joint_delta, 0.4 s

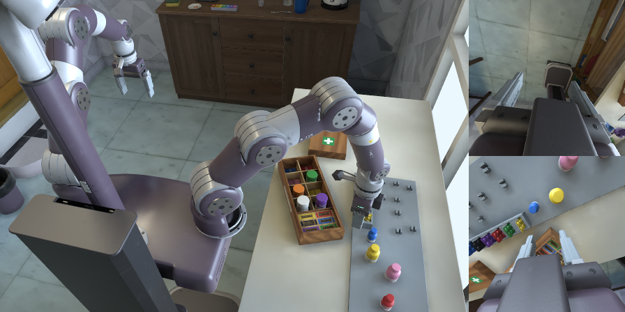R joints 59 43 18 95 -4 23 48, 265 -546 139, -1 -3 -100, -97 25 0, 50. L joints 7 34 -6 97 0 55 -7, 493 244 338, 0 0 -100, 0 -100 0, 94. Torso joints 810. Base. Camera -395 -399 1045, 66 23 -72, 26 -96 -7

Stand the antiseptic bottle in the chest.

R599574472413535556326500 L500501500499500500500500 B500500500
